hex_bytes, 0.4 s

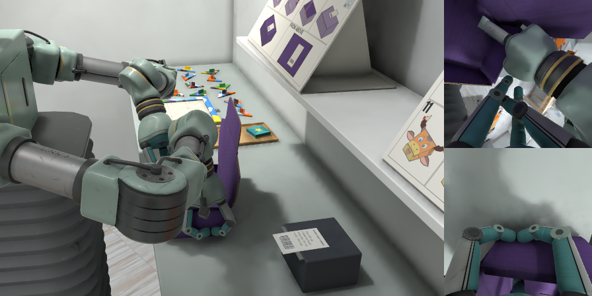R -21 615 829, 13 99 0, -89 12 43, 15, tips 0 -13 130, 9 2 128, -20 13 132. L -92 493 830, 33 73 -60, 85 -51 -15, 29, tips 0 -33 130, 13 -12 156, -15 -8 155. Base. Camera 1386, 0 44 90, 100 -1 0

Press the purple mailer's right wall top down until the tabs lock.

7FD80080581980181AFFF8008008007F88268028037E97ED800800800800800800CA8800800800800800800800800800800800800
